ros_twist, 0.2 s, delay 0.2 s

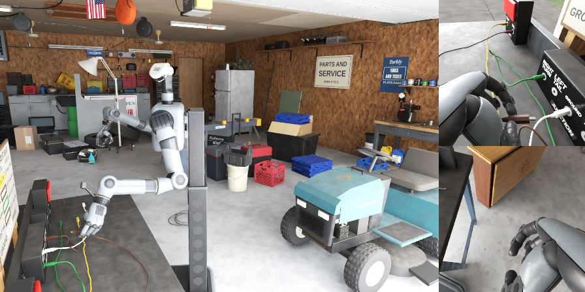R 471 -256 1126, -41 21 -89, 91 -1 -42, 11, tips 17 27 107, 26 65 109, 6 44 75, -13 40 67. L 362 606 968, 60 7 -79, 36 -91 19, 1, tips 16 -33 108, 25 -55 109, 6 -45 63, -14 -42 56. Base. Camera -84 1728 1597, -9 -97 -24, -100 9 1

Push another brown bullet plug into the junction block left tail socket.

right_twist: {linear: {x: 0.000, y: 0.000, z: 0.000}, angular: {x: 0.00, y: 0.00, z: 0.00}}
right_gripper: {position: 0.011}
right_thumb: {thumb_x: 0.000, thumb_y: 0.000, thumb_z: 0.000}
right_index: {index_x: 0.000, index_y: 0.000, index_z: 0.000}
right_middle: {middle_x: 0.000, middle_y: 0.000, middle_z: 0.000}
right_ring: {ring_x: 0.000, ring_y: 0.000, ring_z: 0.000}
left_twist: {linear: {x: 0.044, y: 0.098, z: -0.083}, angular: {x: -0.08, y: -0.06, z: 0.56}}
left_gripper: {position: 0.000}
left_thumb: {thumb_x: 0.000, thumb_y: -0.010, thumb_z: -0.005}
left_index: {index_x: 0.000, index_y: 0.010, index_z: -0.006}
left_middle: {middle_x: 0.000, middle_y: 0.000, middle_z: 0.000}
left_ring: {ring_x: 0.000, ring_y: 0.000, ring_z: 0.000}
cmd_vel: {linear: {x: 0.000, y: 0.000}, angular: {z: 0.00}}
